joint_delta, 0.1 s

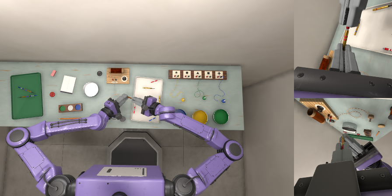R joints 57 61 107 128 -101 -35 164, 460 -31 140, 37 78 -50, -91 20 -37, 4. L joints 76 54 77 131 -9 45 10, 477 25 113, 68 -60 -43, -64 -18 -75, 6. Torso joints 724. Base. Camera 341 -89 1169, 13 -1 -99, 2 -100 1

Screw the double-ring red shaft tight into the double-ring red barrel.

R515502487502495501388515 L500499500500500502499494 B500500500
